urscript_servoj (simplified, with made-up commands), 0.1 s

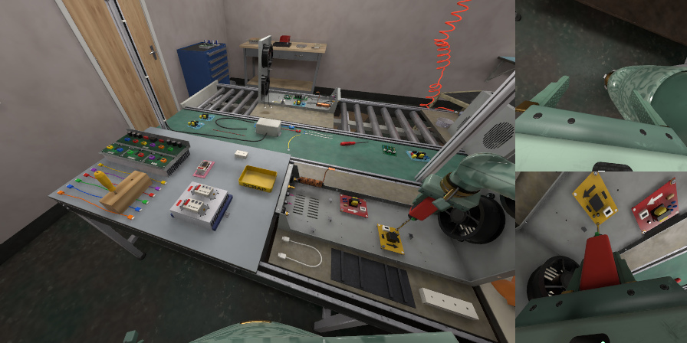R joints 46 79 -57 86 95 -80 75, 425 -576 986, 17 -15 -97, 69 73 1, 42. L joints -16 55 -63 92 -28 -33 -80, 111 326 673, 37 -11 -92, -26 -97 1, 110. Torso joints 432. Base. Head -2 45. Camera 118 -2 1472, 71 -2 -71, -3 -100 0
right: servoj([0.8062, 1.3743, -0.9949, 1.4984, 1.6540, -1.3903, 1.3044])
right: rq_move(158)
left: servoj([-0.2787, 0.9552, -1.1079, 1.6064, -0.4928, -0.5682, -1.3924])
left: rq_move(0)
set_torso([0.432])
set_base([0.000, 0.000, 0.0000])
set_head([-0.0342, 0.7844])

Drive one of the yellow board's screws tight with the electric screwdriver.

right: servoj([0.7983, 1.3639, -0.9994, 1.4833, 1.6462, -1.3732, 1.2942])
right: rq_move(252)
left: servoj([-0.2763, 0.9571, -1.1104, 1.6120, -0.4834, -0.5737, -1.3974])
set_base([0.000, 0.000, 0.0001])
